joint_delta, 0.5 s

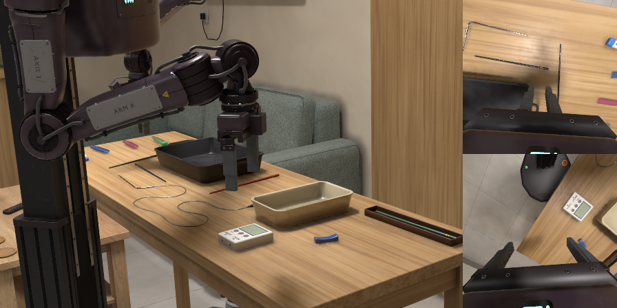R joints -10 -4 -17 119 -17 -111 32, 365 -90 1047, 0 0 -100, 0 100 0, 110. L joints -13 82 -137 74 59 1 156, -191 594 963, -1 -1 -100, -81 59 0, 22. Torso joints 945. Base. Camera 771 -1221 1397, -34 91 -25, 94 34 -6

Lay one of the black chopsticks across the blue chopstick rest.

R499501500499500502501500 L209335753224519514659500 T501
